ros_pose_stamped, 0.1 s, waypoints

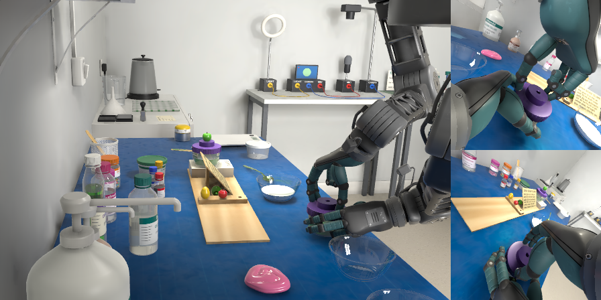R 210 -31 73, 1 -1 -100, 41 -91 1, 59, tips 15 10 124, 24 83 126, 6 84 125, -10 40 66. L 206 -33 26, 45 -76 -46, -86 -51 -1, 92, tips 15 6 124, 24 -100 125, 6 -101 125, -10 -40 66. Base. Camera 584 889 433, -15 -96 -25, -99 14 3
right_pose: {position: {x: 0.2102, y: -0.0305, z: 0.0728}, orientation: {x: 0.977, y: 0.212, z: 0.003, w: 0.006}}
right_gripper: {position: 0.0586}
right_thumb: {thumb_x: 0.0147, thumb_y: 0.0100, thumb_z: 0.1243}
right_index: {index_x: 0.0240, index_y: 0.0832, index_z: 0.1255}
right_middle: {middle_x: 0.0058, middle_y: 0.0840, middle_z: 0.1254}
right_ring: {ring_x: -0.0098, ring_y: 0.0403, ring_z: 0.0658}
left_pose: {position: {x: 0.2063, y: -0.0331, z: 0.0262}, orientation: {x: 0.741, y: -0.426, z: 0.453, w: 0.255}}
left_gripper: {position: 0.0918}
left_thumb: {thumb_x: 0.0151, thumb_y: 0.0064, thumb_z: 0.1244}
left_index: {index_x: 0.0237, index_y: -0.1002, index_z: 0.1252}
left_middle: {middle_x: 0.0065, middle_y: -0.1005, middle_z: 0.1253}
left_ring: {ring_x: -0.0098, ring_y: -0.0399, ring_z: 0.0660}
base: {forward: 0.0000, left: 0.0000, turn_left: 0.000}

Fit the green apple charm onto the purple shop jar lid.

right_pose: {position: {x: 0.2102, y: -0.0305, z: 0.0878}, orientation: {x: 0.977, y: 0.212, z: 0.003, w: 0.006}}
right_gripper: {position: 0.0590}
right_thumb: {thumb_x: 0.0150, thumb_y: 0.0095, thumb_z: 0.1244}
right_index: {index_x: 0.0241, index_y: 0.0838, index_z: 0.1252}
right_middle: {middle_x: 0.0058, middle_y: 0.0838, middle_z: 0.1254}
right_ring: {ring_x: -0.0098, ring_y: 0.0409, ring_z: 0.0650}
left_pose: {position: {x: 0.2029, y: -0.0285, z: 0.0282}, orientation: {x: 0.742, y: -0.422, z: 0.455, w: 0.251}}
left_gripper: {position: 0.0916}
left_thumb: {thumb_x: 0.0150, thumb_y: 0.0067, thumb_z: 0.1247}
left_index: {index_x: 0.0237, index_y: -0.1008, index_z: 0.1253}
left_middle: {middle_x: 0.0064, middle_y: -0.1009, middle_z: 0.1251}
left_ring: {ring_x: -0.0098, ring_y: -0.0401, ring_z: 0.0656}
base: {forward: -0.0001, left: 0.0000, turn_left: 0.000}
